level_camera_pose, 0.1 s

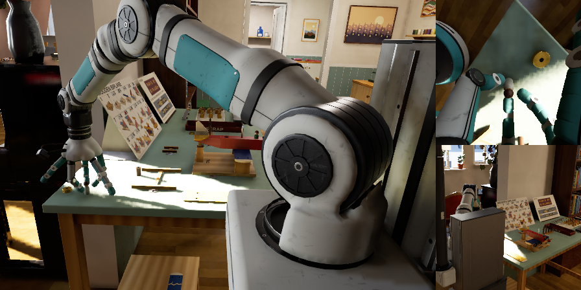R -374 423 793, 0 100 0, 26 0 97, 28, tips 0 -22 146, 113 -37 129, 13 18 147, -13 17 146, -113 -37 129. Base. Camera 455, 1 34 94, 100 -4 0
R407606448500600500526500597028t500500500i500500500m500500500r500500500l500500500 B500500500

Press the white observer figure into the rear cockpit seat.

R407606448500600500526500597026t500501500i501500500m499499500r500499500l500501500
